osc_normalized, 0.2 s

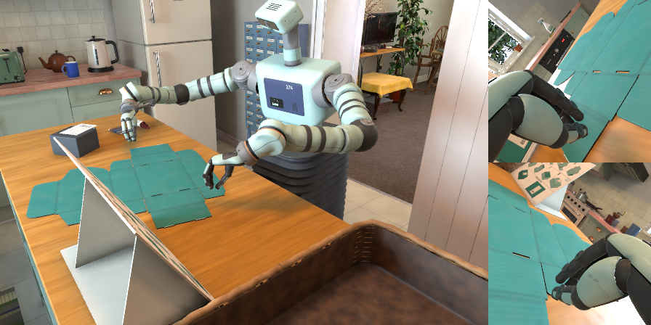R 642 -265 63, 14 41 -90, 77 53 36, 3, tips 13 31 105, 18 47 106, 4 47 105. L 679 211 63, 21 -23 -95, -65 69 -31, 3, tips 13 -31 104, 18 -47 106, 4 -47 105. Base. Camera 1246 878 522, -65 -64 -41, -70 72 -1

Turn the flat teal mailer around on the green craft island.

[0.134, 0.150, -0.014, -0.145, -0.087, 0.078, 0.92, 0.000, 0.000, 0.000, 0.000, 0.000, 0.000, 0.000, 0.000, 0.000, 0.000, 0.000, 0.000, 0.000, 0.000, 0.000, 0.92, 0.000, 0.000, 0.000, 0.000, 0.000, 0.000, 0.000, 0.000, 0.000, 0.000, 0.000, 0.000]
